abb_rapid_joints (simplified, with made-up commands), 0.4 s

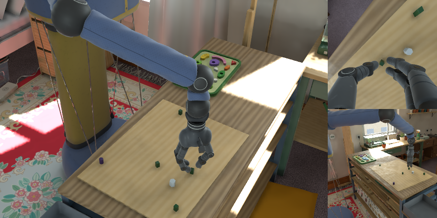R joints 99 39 -124 77 -65 13 -99, 890 -408 65, 0 0 -100, -68 -74 0, 19, tips 0 -21 177, 15 20 178, -15 20 178. Torso joints 788. Base. Camera 1455 -1329 1185, -47 62 -63, 79 61 1
MoveAbsJ [99.3,39.0,-123.6,76.8,-64.6,12.7,-98.8], v10, fine, tool0;
g_MoveTo 18.9;
Set_thumb [0.0,-21.3,176.7];
Set_index [15.2,20.3,178.0];
Set_middle [-15.2,19.9,177.9];
Set_torso [788.4];
Set_base [0.0,0.0,0.0];

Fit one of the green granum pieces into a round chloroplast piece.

MoveAbsJ [98.9,38.9,-123.6,76.7,-64.2,12.4,-98.8], v10, fine, tool0;
g_MoveTo 18.8;
Set_thumb [0.0,-22.0,176.6];
Set_index [15.2,20.8,178.0];
Set_middle [-15.2,20.3,177.9];
